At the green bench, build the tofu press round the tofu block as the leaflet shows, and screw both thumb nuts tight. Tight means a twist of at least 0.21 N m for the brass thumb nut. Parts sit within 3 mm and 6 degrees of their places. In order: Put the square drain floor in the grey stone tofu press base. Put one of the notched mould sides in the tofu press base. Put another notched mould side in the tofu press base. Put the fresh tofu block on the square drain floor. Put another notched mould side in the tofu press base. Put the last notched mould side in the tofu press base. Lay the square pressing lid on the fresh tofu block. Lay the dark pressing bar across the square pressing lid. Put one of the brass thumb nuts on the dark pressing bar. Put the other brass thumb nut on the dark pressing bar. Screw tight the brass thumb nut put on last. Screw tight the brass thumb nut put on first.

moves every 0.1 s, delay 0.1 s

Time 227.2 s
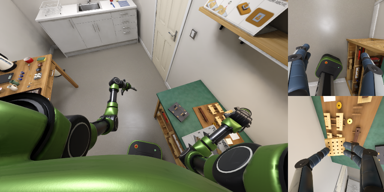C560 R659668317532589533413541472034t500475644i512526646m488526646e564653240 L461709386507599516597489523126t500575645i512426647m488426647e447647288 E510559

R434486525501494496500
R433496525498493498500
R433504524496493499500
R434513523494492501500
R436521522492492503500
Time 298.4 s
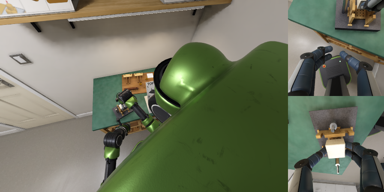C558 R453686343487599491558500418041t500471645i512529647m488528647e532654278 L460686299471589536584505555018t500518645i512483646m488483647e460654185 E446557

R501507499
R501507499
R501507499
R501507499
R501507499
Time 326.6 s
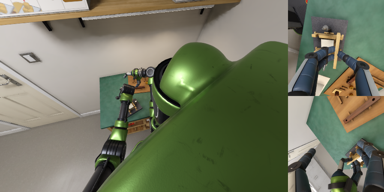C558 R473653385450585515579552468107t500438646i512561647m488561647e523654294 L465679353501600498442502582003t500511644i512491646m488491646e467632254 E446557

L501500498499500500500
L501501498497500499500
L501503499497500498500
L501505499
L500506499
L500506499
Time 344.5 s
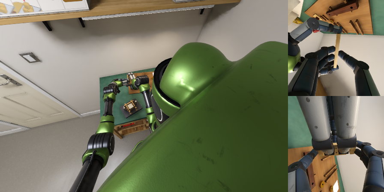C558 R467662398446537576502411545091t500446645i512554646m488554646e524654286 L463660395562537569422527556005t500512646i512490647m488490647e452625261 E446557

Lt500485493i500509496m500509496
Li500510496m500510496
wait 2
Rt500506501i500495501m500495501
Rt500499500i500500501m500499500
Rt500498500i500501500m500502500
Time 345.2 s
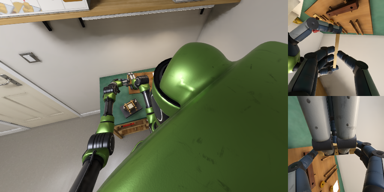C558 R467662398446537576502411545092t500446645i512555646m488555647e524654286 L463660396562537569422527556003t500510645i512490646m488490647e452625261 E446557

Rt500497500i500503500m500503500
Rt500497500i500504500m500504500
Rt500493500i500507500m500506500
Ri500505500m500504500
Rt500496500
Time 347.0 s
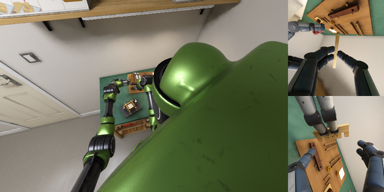C558 R483659395459547578520421558107t500437645i512562647m488561647e525654284 L465658391561543566421524557003t500510645i512490646m488490646e454629258 E446557

R535497524475533513500 L520477447488508521500
R529496526477535513500 L519479442486510525500
R525496528478536514500 L518484440483512528500
R521496529480536515500 L515492441481514530500
R520496529481536516500 L512501443480515532500
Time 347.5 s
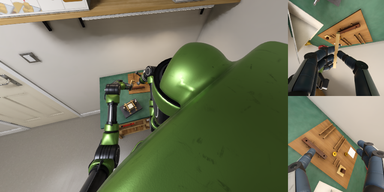C558 R494658405482565574558446562107t500437645i512562647m488561647e523653297 L472652372551570550423511562003t500510645i512490646m488490646e458636250 E446557

R520496526483536518500 L509511447479515532500
R523496523485536520500 L506522450479515532500
R529496519487535522500 L504532453479514531500
R536496514490533524500 L504542456480514530500
R537496508493528523500 L503547462482512526500
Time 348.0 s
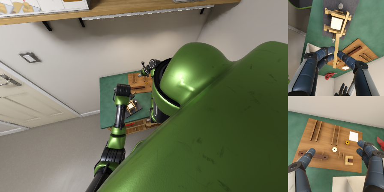C558 R505657415497579561594481529107t500437645i512562647m488561647e524650310 L474662349518597516435499576003t500510645i512490646m488490646e467638246 E446557

R533497503496522519500 L502548470486509521500
R524498500498514513500 L501542479490506514500
R514499499499508507500 L500532488
L500520494497502504500
L500511497
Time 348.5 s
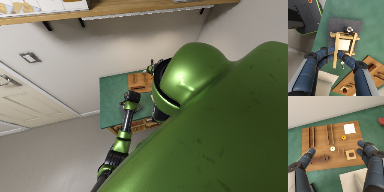C558 R514657417495581558600500509107t500437645i512562647m488561647e527651309 L474678341499600501443499582003t500510645i512490646m488490646e469640243 E446557

hold
hold
L501499499501500500500
L500499499
L500499499
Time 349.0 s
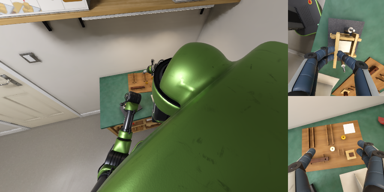C558 R515657417495581558600500509107t500437645i512562647m488561647e527651309 L475679341499600501443498582003t500510645i512490646m488490646e469640242 E446557

hold
L501501500499500499500
L501503500498499498500
L501505500
L501505500
L501506499
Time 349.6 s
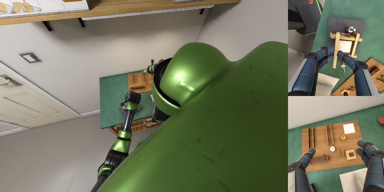C558 R515657417495581558600500509107t500437645i512562647m488561647e527651309 L475680341500600499442501582003t500510645i512490646m488490646e469640243 E446557

L501506499
L500507499
L500507499
L500507499
L500507498
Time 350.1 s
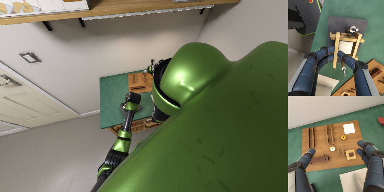C558 R515657417495581558600500509107t500437645i512562647m488561647e527651309 L475683341500600499442501582003t500510645i512490646m488490646e469640243 E446557

L500507498
L500507498
L500507499
L500507499
L500507499
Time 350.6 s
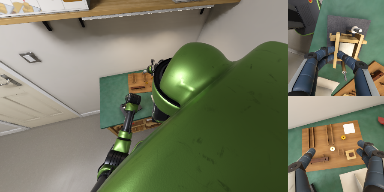C558 R515657417495581558600500509107t500437645i512562647m488561647e527651309 L475686341500600499442501582003t500510645i512490646m488490646e469640243 E446557

R500499499 L500507499
hold
L500502499
hold
hold
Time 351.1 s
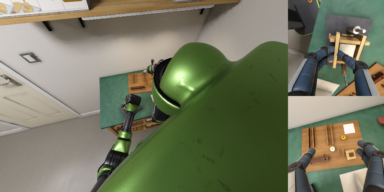C558 R515657417495581558600500509107t500437645i512562647m488561647e527651309 L475688341500600499442501582003t500510645i512490646m488490646e469640242 E446557

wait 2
Lt500489496i500510496
Lt500495498i500504498m500505498
Lt500501500i500499500m500499500
Lt500502500i500498500m500498500
Lt500503500i500497500m500497500
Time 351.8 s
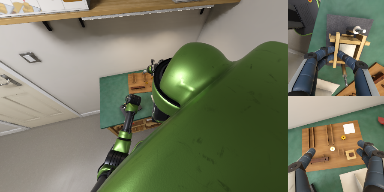C558 R515657417495581558600500509107t500437645i512562647m488561647e527651309 L475688341500600499442501582005t500511646i512489646m488489647e469640242 E446557

Lt500504500i500496500m500496500
Lt500505500i500495500m500495500
Li500497500m500497500
hold
hold
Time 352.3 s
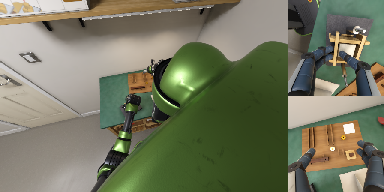C558 R515657417495581558600500509107t500437645i512562647m488561647e527651309 L475689341500600499442501582016t500517646i512484646m488484647e469640242 E446557

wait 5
L501497499
L501494499
L501490499
L500487498
L500487498
L500488498
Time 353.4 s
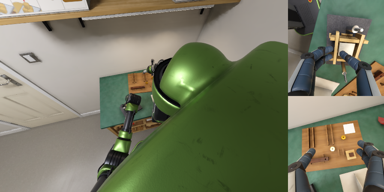C558 R515657417495581558600500509107t500437645i512562647m488561647e527651309 L475686341500600499442501582016t500517646i512484646m488484647e469640243 E446557

L500491499
L500494499
hold
hold
hold
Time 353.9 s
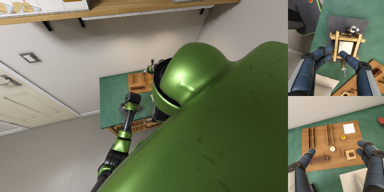C558 R515657417495581558600500509107t500437645i512562647m488561647e527651309 L475683341500600499442501582016t500517646i512484646m488484647e469640243 E446557

L500496499
L500493499
L500488499
L500486498
L500486498
L500488498
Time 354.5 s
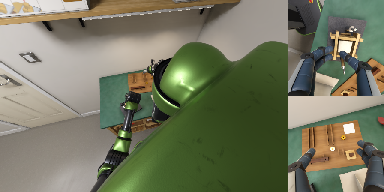C558 R515657417495581558600500509107t500437645i512562647m488561647e527651309 L475680341500600499442501582016t500517646i512484646m488484647e469640243 E446557

hold
L501495499
hold
hold
hold
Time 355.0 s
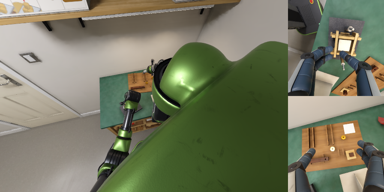C558 R515657417495581558600500509107t500437645i512562647m488561647e527651309 L475677341500600499442501582016t500517646i512484646m488484647e470639244 E446557

hold
R500495498e500496501 L500495499e500495501
R500488498e500489501 L500488499e500489501
R500479499e500481501 L500479499e500480502
R500471499e500475502 L500472498e500474502
R500466499e500471503 L500466498e500471502
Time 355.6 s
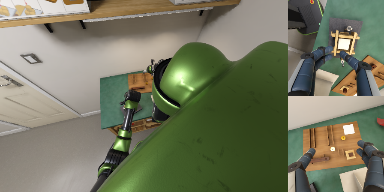C558 R515657417495581558600500509107t500437645i512562647m488561647e527652309 L475677341500600499442501582016t500517646i512484646m488484647e470640244 E446557

R500465498e500471503 L500466498e500470502
R500467498e500471502 L500468498e500470502
R500470498e500471501 L500471498e500471501
R501471499e500471501 L500471499e500471501
R501471499e500472501 L500471499e500471501
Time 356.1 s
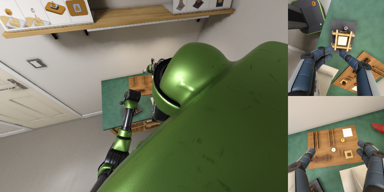C558 R514655417495581558600500509107t500437645i512562647m488561647e527650310 L475676341500600499442501582016t500517646i512484646m488484647e470639244 E446557

R501472499e500472500 L500472499e500471502
R500472498e500472500 L500472498e500471501
R500473498e500472499 L500474498e500471501
R500478498e500473497 L500478498e500472500
R500485498e500481498 L500486498e500480500
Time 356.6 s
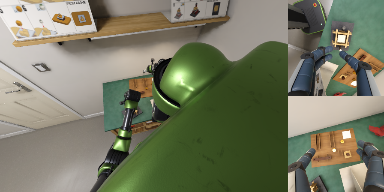C558 R515656417495581558600500509107t500437645i512562647m488561647e527651309 L475676341500600499442501582016t500517646i512484646m488484647e470639244 E446557

hold
hold
hold
R502505499500500499500t500503500i500498500m500498500
R504513499500499498500t500511500i500489500m500489500
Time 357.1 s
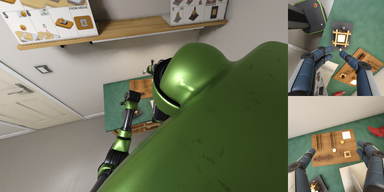C558 R515658417495581558600500509107t500438645i512562647m488561647e527651309 L475678341500600499442501582016t500517646i512484646m488484647e469639244 E446557

R509528499498499497500t500512500i500488500m500488500
R514540499495498496500t500512500i500488500m500488500
R519550499490498495500t500512500i500488500m500488500
R523556500486497495500t500512500i500488500m500488500
R525558500483497496500t500512500i500488500m500488500
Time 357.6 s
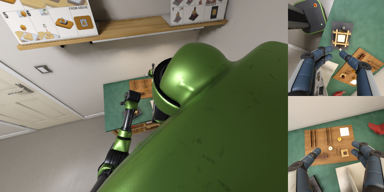C558 R520674417498586550599495512070t500456645i512544647m488543647e528651309 L475677341500600499442501582016t500517646i512484646m488484647e469639244 E446557

R526559499480496497500t500512500i500488500m500488500
R524559498478496498500t500512500i500488500m500488500
R523559496477496498500t500511500i500488500m500489500
R521559495476497498500t500504499i500497499m500497499
R519557494476497499500t500503500i500497500m500497500
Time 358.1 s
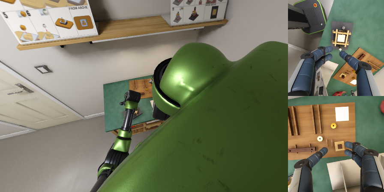C558 R530699416500597523598496518039t500472645i512528647m488528647e531646321 L475677341500600499442501582016t500517646i512484646m488484647e469639244 E446557

R515553493479497499500t500502500i500498500m500498500
R511547493483497500500t500507499i500494499m500495499
R507536494t500501500i500499500m500499500
R504524496495499500500t500505499i500496499m500496499
R502513497t500498501i500500501m500500501
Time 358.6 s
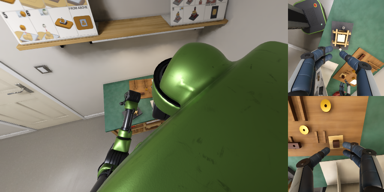C558 R534717414500600501598500522032t500476645i512525646m488525646e535638335 L475677341500600499442501582016t500517646i512484646m488484647e469639243 E446557

hold
hold
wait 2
R500499498
R500501498499500500500
R499503497
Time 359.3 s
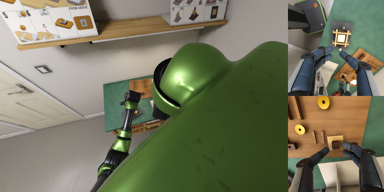C558 R534719414500600501598500522034t500474646i512525647m488525647e535638336 L475677341500600499442501582016t500517646i512484646m488484647e469639243 E446557

R499504498
R500505498
R500506498
R500506498
R500506498
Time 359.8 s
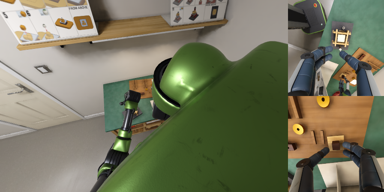C558 R534721414500600500598500522034t500474646i512525647m488525647e535637337 L475677341500600499442501582016t500517646i512484646m488484647e469639243 E446557

R500506499
R500506499
R500507498
R500506498
R500506498
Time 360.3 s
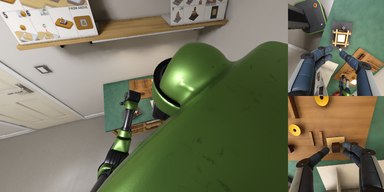C558 R534724414500600500598500522034t500474646i512525647m488525647e535635339 L475677341500600499442501582016t500517646i512484646m488484647e469639243 E446557

R501505499
hold
hold
R500499498
hold
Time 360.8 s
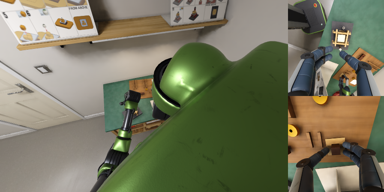C558 R534726414500600500598500522034t500474646i512525647m488525647e536634340 L475677341500600499442501582016t500517646i512484646m488484647e469639243 E446557

hold
Rt500506500i500494500m500494500
hold
Rt500506500i500494500m500494500
Rt500506500i500494500m500494500
Rt500506500i500494500m500494500
Rt500501500i500497500m500494500
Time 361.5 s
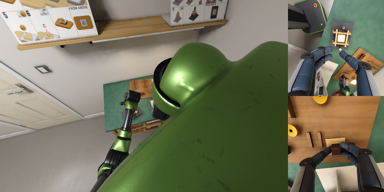C558 R534726414500600500598500522020t500481646i512518647m488518647e536635340 L475677341500600499442501582016t500517646i512484646m488484647e469639243 E446557

Rt500504498i500496498m500497498
Rt500509496i500493497m500494497
Rt500513494i500491496m500493496
Rt500512495i500492497m500492497
R500496498t500511496i500491497
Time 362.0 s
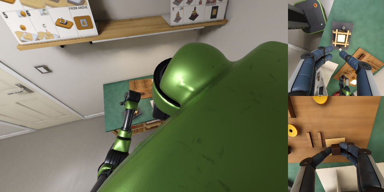C558 R534726414500600500598500522017t500483645i512517647m488517646e536635340 L475677341500600499442501582016t500517646i512484646m488484647e469639243 E446557

R500493498m500491497
R500487498t500510497
R500480498
R500476499
R500478498
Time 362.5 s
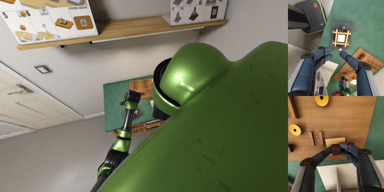C558 R534721414500600500598500522017t500483645i512517647m488517646e535637337 L475677341500600499442501582016t500517646i512484646m488484647e469639243 E446557

R500483499
R500490498
hold
hold
hold
hold
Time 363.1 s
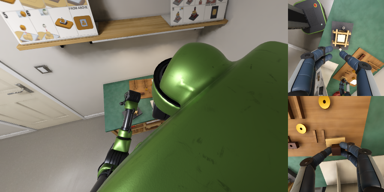C558 R534717414500600500598500522017t500483645i512517647m488517646e535638336 L475677341500600499442501582016t500517646i512484646m488484647e469639243 E446557

B496494496
B489486490
B485482486
B489487490
hold
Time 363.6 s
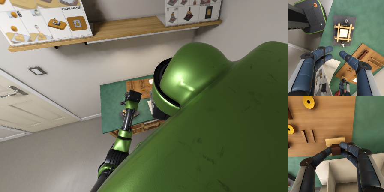C558 R534718414500600500598500522017t500483645i512517647m488517646e534638336 L475677341500600499442501582016t500517646i512484646m488484647e469639243 E446557

hold
hold
hold
hold
hold
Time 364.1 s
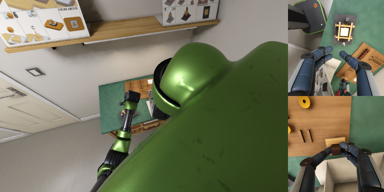C558 R535717414501600500597499522017t500483645i512517647m488517646e537638336 L475677341501600500442501582016t500517646i512484646m488484647e471640244 E446557

hold
hold
R499498498 L499499498
hold
hold
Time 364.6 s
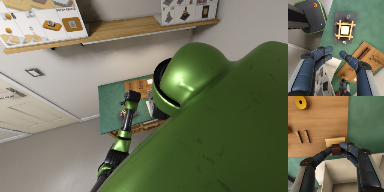C558 R534717414500600500598500522017t500483645i512517647m488517646e534638335 L474677341500600499442501582016t500517646i512484646m488484647e469639243 E446557

hold
hold
R493491496503497500500 L502491506501500500500
R482481491507494500500 L502482515501500499500
R466466484513488499500 L501467527502500498500
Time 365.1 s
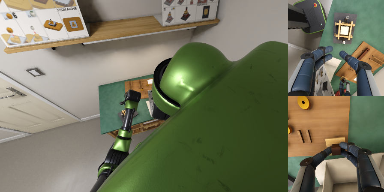C558 R532715413500600502597499525017t500483645i512517647m488517646e533640333 L475675343501600500442500582016t500517646i512484646m488484647e469638245 E446557

R454454477518483499500 L500454536502500497500
R447446471522477499500 L500444542
R445443467525472498500 L501440544500500500500
R448445464528467498500 L501445541
R452449462529463497500 L501454535499500502500
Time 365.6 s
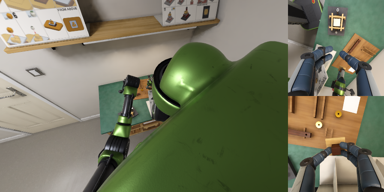C558 R513696404497595531585486551017t500483645i512517647m488517646e526651309 L475656360502600500442501582016t500517646i512484646m488484647e472624262 E446557

R458456460530460497500 L501468524499500502500
R463463460530459497500 L500480514
R470470459529457496500
R475477460529456496500
R481484461528456496500
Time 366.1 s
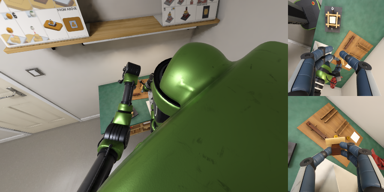C558 R498681389474576559546456577017t500483645i512517647m488517646e524654286 L475647366501600499442501582016t500517646i512484646m488484647e472615270 E446557

R484490462527455496500 L501499499
R488494463526455495500
R489497463525454495500
R490501462524454495500
R491504462524454495500
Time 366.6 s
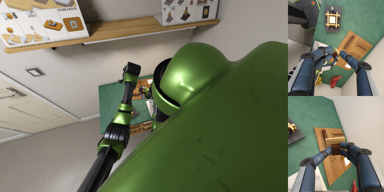C558 R492678375440557556495427568017t500483645i512517647m488517646e524653271 L475647367501600499442501582016t500517646i512484646m488484647e472614270 E446557

R491507463523454495500
R491509463523453495500
R491511464522453495500
R491513464522452495500
R490514464521452495500
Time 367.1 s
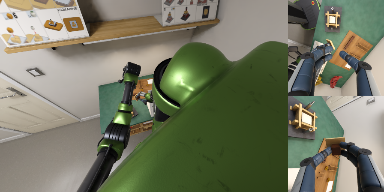C558 R488682360416548525458413526017t500483645i512517647m488517646e523652265 L475647367501600499442501582016t500517646i512484646m488484647e472614270 E446557

R488515464521452495500
R487517463521452495500
R486518463520452496500
R484519463520452496500
R483519463520452496500
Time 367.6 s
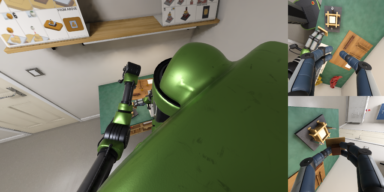C558 R483689345417552481454416470017t500483645i512517647m488517646e525652264 L475647367501600499442501582016t500517646i512484646m488484647e472615270 E446557

R481520463520452496500
R480521462520452496500
R478522462519452497500
R476522461519452497500
R474522460519452497500
